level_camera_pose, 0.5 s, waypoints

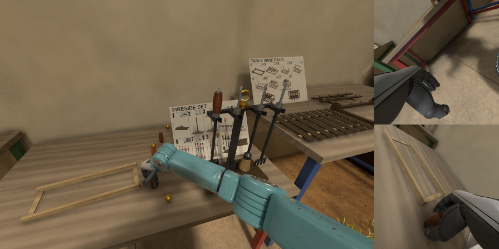R -150 536 434, 0 100 0, -70 1 72, 44, tips 15 18 124, 21 76 125, 4 76 125. L -389 716 -259, 0 100 0, 27 0 -96, 49, tips 15 -15 124, 21 -79 126, 4 -79 125. Base. Head -15 31. Camera 1199, 0 51 86, 100 0 0
R462634358500600500430501572044t500500500i500500500m500500500 L403679185500600500527500404049t500500500i500500500m500500500 B500500500 E500500

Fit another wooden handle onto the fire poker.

R463634358500600500430500572029t500507500i500492500m500492500 Lt500501500
